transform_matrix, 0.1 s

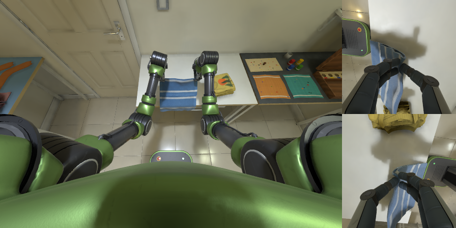R 666 -182 951, 0 0 -100, -97 -24 0, 0, tips 0 -10 145, 12 7 147, -12 5 147. L 660 62 950, 0 0 -100, 100 2 0, 0, tips 0 11 145, 12 -5 146, -12 -7 146. Base. Head 0 66. Camera 95 -1 1602, 40 0 -91, 0 -100 0
right matrix: 0.244 -0.970 0.001 0.666 -0.970 -0.244 0.001 -0.182 0.000 -0.001 -1.000 0.951; gripper: 0.000; thumb: 0.000 -0.010 0.145; index: 0.012 0.007 0.147; middle: -0.012 0.005 0.147
left matrix: -0.023 1.000 0.001 0.660 1.000 0.023 0.001 0.062 0.001 0.001 -1.000 0.950; gripper: 0.000; thumb: 0.000 0.011 0.145; index: 0.012 -0.005 0.146; middle: -0.012 -0.007 0.146
base: 0.000 0.000 0.000
head: -0.001 1.152

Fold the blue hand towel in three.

right matrix: 0.245 -0.970 0.003 0.684 -0.970 -0.245 0.001 -0.181 0.000 -0.003 -1.000 0.950; thumb: 0.000 0.019 0.129; index: 0.012 -0.015 0.135; middle: -0.012 -0.017 0.135
left matrix: -0.022 1.000 0.004 0.679 1.000 0.022 0.001 0.062 0.001 0.004 -1.000 0.949; thumb: 0.000 -0.016 0.130; index: 0.012 0.016 0.135; middle: -0.012 0.014 0.135
